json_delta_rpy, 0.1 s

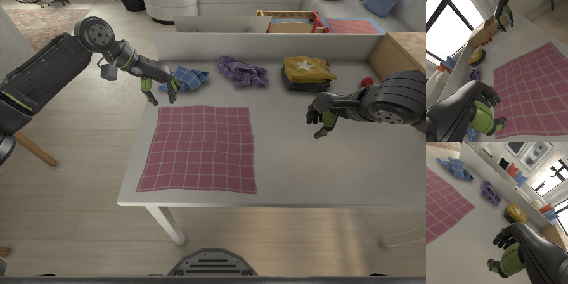R 437 -270 973, 2 0 -100, 100 4 2, 32, tips 15 23 125, 21 70 125, 4 70 125, -12 71 122, -28 73 109. L 544 147 969, 0 0 -100, -29 96 0, 32, tips 15 -23 125, 21 -71 125, 4 -70 125, -13 -71 122, -28 -73 109. Base. Head 0 54. Camera 96 -1 1375, 59 0 -81, 0 -100 0

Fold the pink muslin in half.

{"right": {"position": {"x": -1.3, "y": 12.4, "z": 0.1}, "rotation": {"roll": 0.0, "pitch": 0.0, "yaw": 3.5}, "grip": 0.33}, "left": {"position": {"x": 2.1, "y": -4.2, "z": -1.9}, "rotation": {"roll": 0.0, "pitch": 0.0, "yaw": -0.1}, "grip": 0.34}}
